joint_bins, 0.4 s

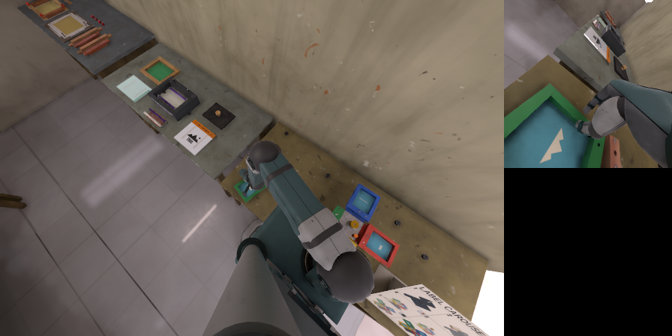R joints -72 86 96 -39 -9, 202 457 831, 9 -2 -100, 20 98 -1, 9, tips 16 30 124, 16 63 125, 6 44 73. Torso joints 928. Base. Camera -18 211 1853, 27 24 -93, 66 -75 0

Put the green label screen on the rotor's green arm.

128 136 120 129 128 39 127 123 129 127 133 129 128 128 130 128 128 128 128
